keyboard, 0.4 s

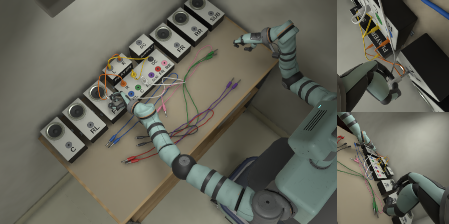R 300 1190 709, -25 97 5, -94 -26 21, 12, tips 14 22 90, 14 57 92, 6 36 62. L -263 1316 518, -96 27 -11, 10 -3 -99, 2, tips 15 -29 90, 15 -48 92, 6 -38 53. Base. Camera 1421, 0 94 34, 100 0 0

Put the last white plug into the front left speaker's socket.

L> d1 f2 x2
